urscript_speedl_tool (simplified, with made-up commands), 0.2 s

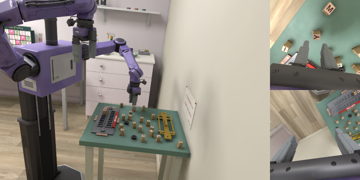R -192 213 843, 0 100 0, 40 0 92, 94. L 42 593 1238, -1 100 3, 50 3 -86, 31. Base. Camera 666, 4 38 93, 100 -10 0

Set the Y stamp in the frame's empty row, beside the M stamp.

right: speedl(in_tool([0.000, 0.000, 0.000, 0.00, 0.00, 0.00]), a=5)
right: rq_move(0)
left: speedl(in_tool([0.037, 0.003, 0.015, -0.06, -0.04, -0.42]), a=5)
left: rq_move(171)
set_base([0.000, 0.000, 0.00])
